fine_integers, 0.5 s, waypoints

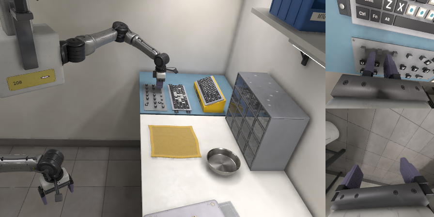R 561 -84 695, 0 0 -100, 0 -100 0, 94. L 174 713 791, 0 0 -100, 84 -54 0, 24. Camera 1301 -225 1591, -63 55 -55, 61 79 9
56089,-8401,69547,-31413,10,3,9400,17397,71257,79144,-27545,-15012,-25,2407

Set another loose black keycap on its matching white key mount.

56051,-8365,69507,-31415,11,-3,9400,15286,68296,77729,-27593,-15043,17,2407
